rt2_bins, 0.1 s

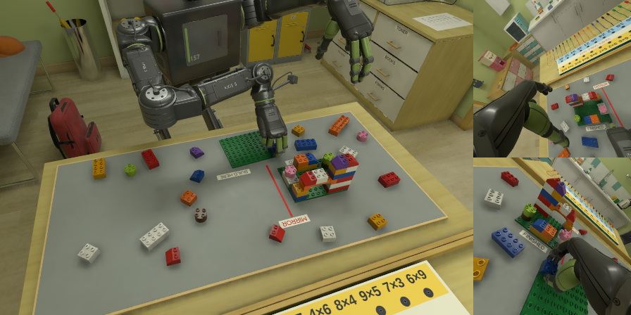R 478 20 39, 1 3 -100, 98 -21 1, 25, tips 14 28 124, 24 68 125, 5 68 125, -10 43 56, -22 42 51. L 574 86 338, 0 0 -100, -100 0 0, 96, tips 15 12 123, 23 -106 124, 6 -106 125, -10 -40 66, -21 -39 60. Base. Camera 975 -443 673, -59 38 -71, 54 84 1

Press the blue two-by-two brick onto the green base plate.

0 127 128 126 128 128 128 227 128 128 128 128 128 128 128 128 128 128 128 128 128 128 128 128 128 128 128 128 128 0 128 128 128 128 128 128 128 128 128 128 128 128 128 128 128 128 128 128
